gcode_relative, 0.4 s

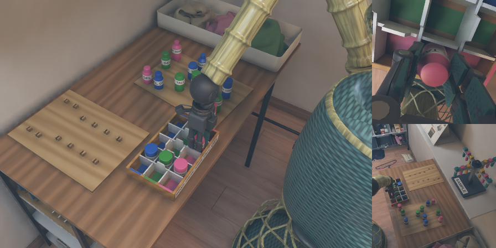R 466 172 874, 0 0 -100, 17 -99 0, 40. Camera 58 753 1726, 42 -53 -74, -76 -65 3

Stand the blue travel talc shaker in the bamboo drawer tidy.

G91 G1 X0.0 Y0.4 Z1.5 A0.0 B0.0 C0.0 S55.0
